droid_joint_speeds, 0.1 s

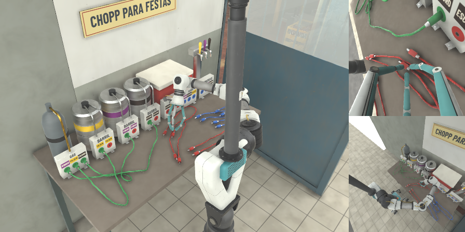R joints 82 53 -80 64 -68 94 -108, 580 -267 838, -25 45 -86, 42 -75 -52, 19, tips 0 -16 200, 14 8 200, -13 8 200. Torso joints 268. Base. Camera -387 685 1973, 56 -56 -61, -70 -71 1

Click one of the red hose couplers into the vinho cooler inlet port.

[-0.07, 0.01, -0.01, 0.05, -0.02, -0.06, -0.04, 0.96, 0.000, 0.014, -0.001, -0.010, -0.004, -0.001, 0.009, -0.008, -0.001, 0.000, 0.000, 0.000, 0.00]
